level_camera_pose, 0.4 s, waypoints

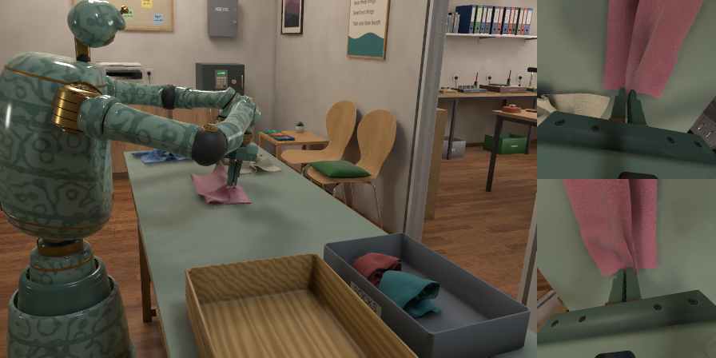R -99 403 1368, -16 99 -3, 94 17 30, 3. L -160 401 1611, -16 99 -5, -94 -16 -31, 6. Base. Camera 469, 1 28 96, 100 -2 0
R475601592484599497594517530003 L460600653484599495406484469006 B500500500

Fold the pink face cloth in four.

R478607593479598495593521530000 L463608654481598494407480469007
